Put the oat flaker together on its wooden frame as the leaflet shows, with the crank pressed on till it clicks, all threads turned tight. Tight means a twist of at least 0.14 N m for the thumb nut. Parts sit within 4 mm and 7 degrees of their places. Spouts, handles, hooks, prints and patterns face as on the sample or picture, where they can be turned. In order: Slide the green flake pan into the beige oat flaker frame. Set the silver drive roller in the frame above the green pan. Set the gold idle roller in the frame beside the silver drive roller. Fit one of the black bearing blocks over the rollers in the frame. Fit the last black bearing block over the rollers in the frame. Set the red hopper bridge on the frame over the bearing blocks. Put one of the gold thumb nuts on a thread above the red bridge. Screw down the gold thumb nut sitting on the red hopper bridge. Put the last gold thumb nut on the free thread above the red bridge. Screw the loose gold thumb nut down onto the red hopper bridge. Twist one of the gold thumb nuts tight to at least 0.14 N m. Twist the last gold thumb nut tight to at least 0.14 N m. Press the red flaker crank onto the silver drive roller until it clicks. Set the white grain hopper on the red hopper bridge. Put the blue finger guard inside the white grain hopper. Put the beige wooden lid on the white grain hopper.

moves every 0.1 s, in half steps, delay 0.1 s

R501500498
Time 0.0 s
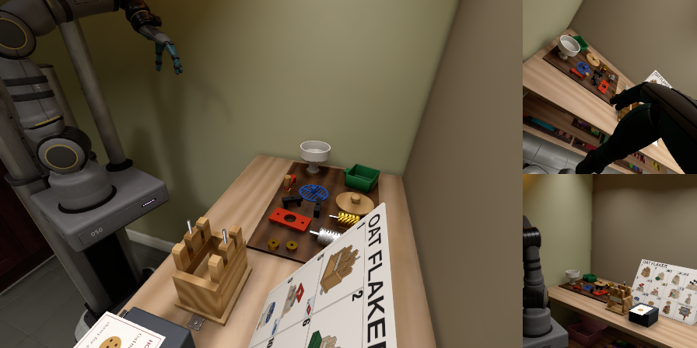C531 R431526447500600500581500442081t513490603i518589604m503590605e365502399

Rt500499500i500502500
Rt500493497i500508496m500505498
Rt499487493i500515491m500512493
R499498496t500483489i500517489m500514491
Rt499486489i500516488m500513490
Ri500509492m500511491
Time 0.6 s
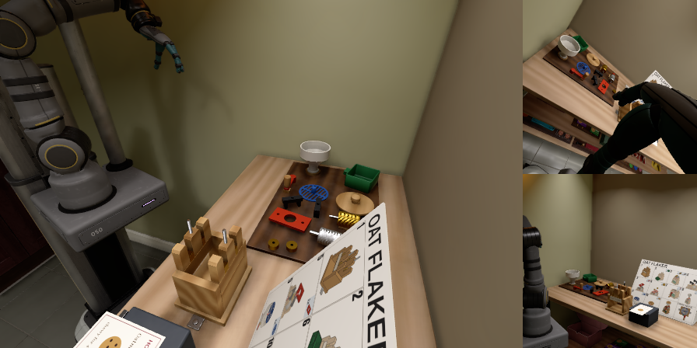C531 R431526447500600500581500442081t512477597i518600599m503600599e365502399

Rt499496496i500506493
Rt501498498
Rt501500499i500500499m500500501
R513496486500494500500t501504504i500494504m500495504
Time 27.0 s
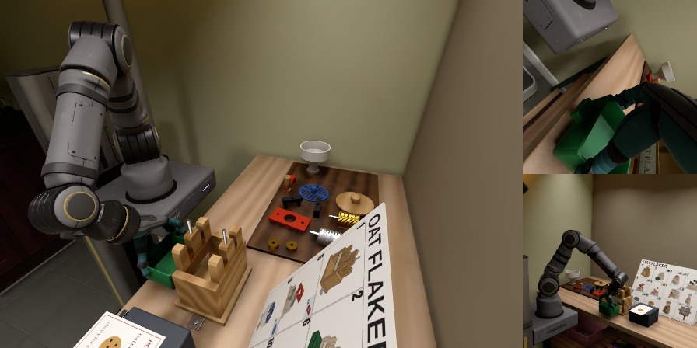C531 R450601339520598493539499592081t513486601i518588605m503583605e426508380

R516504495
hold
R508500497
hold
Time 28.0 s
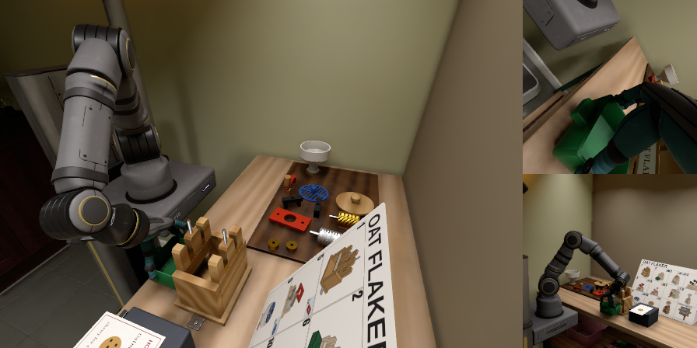C531 R453602338519598493536499593081t512485601i518588605m503583605e428509378

R521500491
R527500489
R531500488t499519504i499482504
R533500487
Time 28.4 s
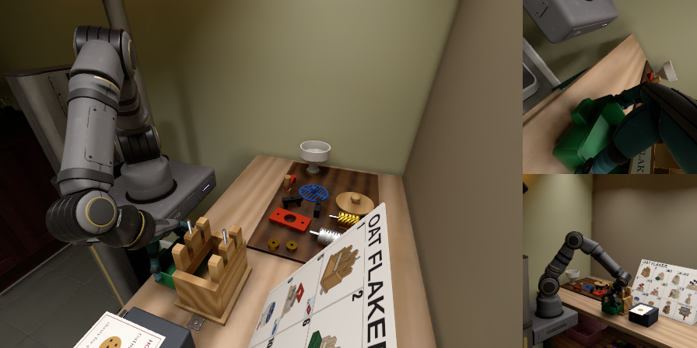C531 R456602337519598493537500593081t512485601i518588605m503583605e429510377

R530502487
R524506489
R515506493
hold
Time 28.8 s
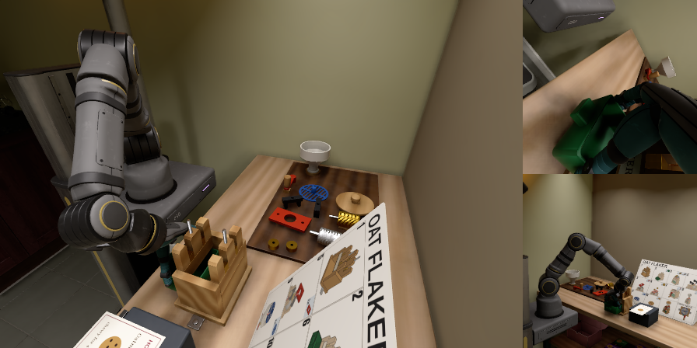C531 R461602335519598493537499593081t512485601i517588605m503583605e431512375

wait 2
R502500499t499514503i500487503m501492500
R503500498t500505501i500496501m500497500
Rt500499500i499500500m500501500
Rt500499499i499500500m500501500
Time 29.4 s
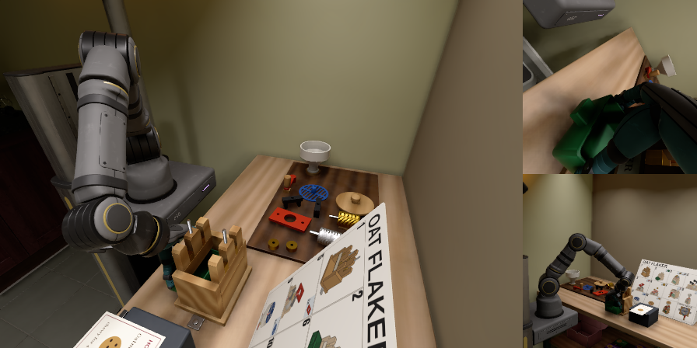C531 R462603334519598493537499593081t513485601i518589604m504583605e432512375

Rt500499499i500501500m500502500
R497498502t500499499i500502499m500502500
R479498509t500496497i500507496m500507499
R455498517t500493495i500509494m500514494
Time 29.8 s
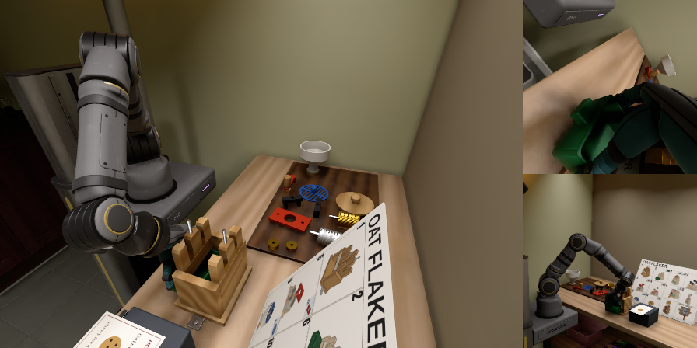C531 R462603334519598493537499593081t513482599i517591604m503585605e432512375

R437500526t498496498i501506496
R433502534t500501500
R452508550t501504502
R477512561m500501500
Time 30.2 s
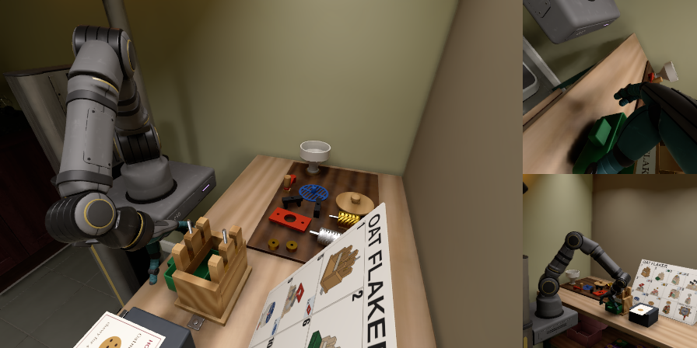C531 R453603338520598493537500593081t512477597i518598599m503598600e428509378

R499512564
R512508559
R523504546
R530502532
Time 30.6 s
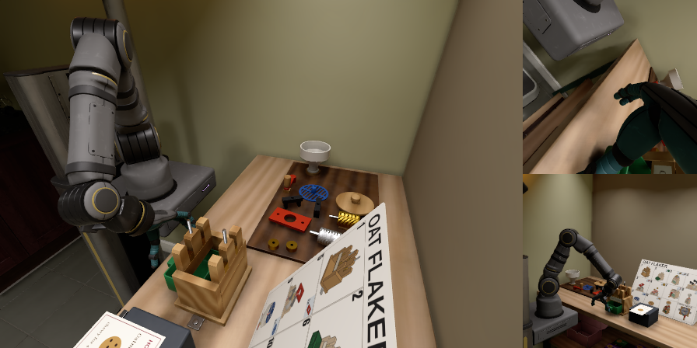C531 R451605349520598493537500593081t513480598i518598599m503600600e425506384

R539500511
R542500493
R545500480
R546500477
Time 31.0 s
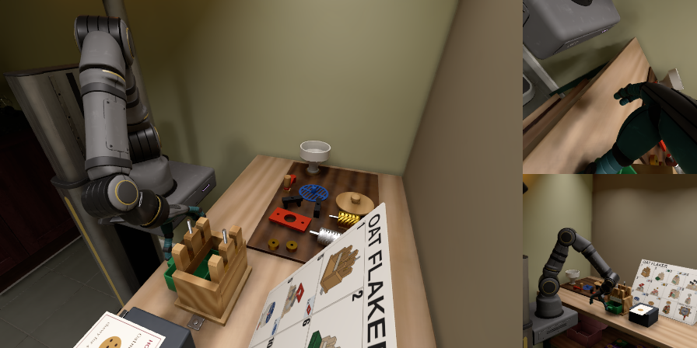C531 R457605352519598493537500593081t513480598i518598599m503600600e426506386

R540500479
R533500484
R527500489
R521498491
